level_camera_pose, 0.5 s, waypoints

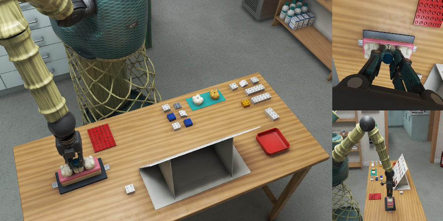R -325 1080 644, -1 100 0, 98 1 22, 22. Base. Camera 1204, 1 77 64, 100 -1 0
R419770411499600500598501522022 B500500500

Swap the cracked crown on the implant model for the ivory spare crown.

R419769411500600500526500597012
